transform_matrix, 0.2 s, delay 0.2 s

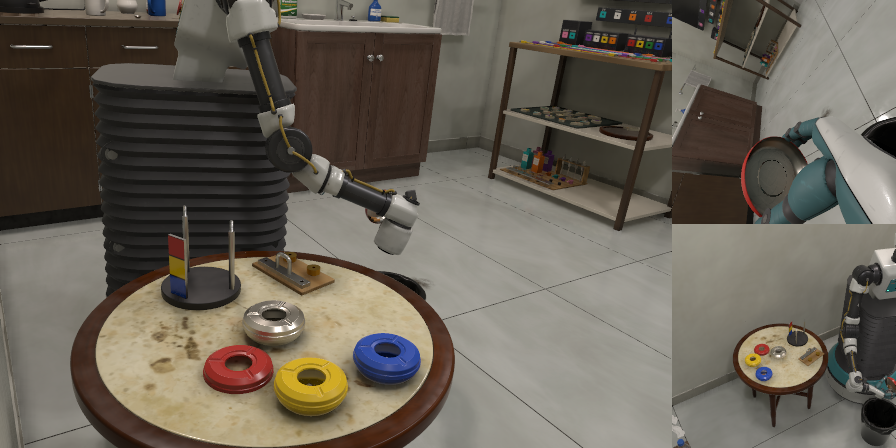R 458 -77 488, -29 96 7, 88 29 -37, 91, tips 15 -7 124, 23 99 125, 6 99 126, -10 43 56, -22 42 51. Base. Camera -12 -1468 1030, 22 90 -38, 97 -21 6
matrix: 0.375 0.882 -0.286 0.458 0.042 0.292 0.955 -0.077 0.926 -0.371 0.073 0.488; gripper: 0.091; thumb: 0.015 -0.007 0.124; index: 0.023 0.099 0.125; middle: 0.006 0.099 0.126; ring: -0.010 0.043 0.056; little: -0.022 0.042 0.051
base: 0.000 0.000 0.000

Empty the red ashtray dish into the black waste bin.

matrix: 0.599 0.800 -0.029 0.466 -0.323 0.275 0.905 -0.083 0.732 -0.533 0.423 0.491; gripper: 0.077; thumb: 0.015 0.013 0.127; index: 0.022 0.086 0.127; middle: 0.006 0.088 0.126; ring: -0.011 0.042 0.056; little: -0.021 0.042 0.051
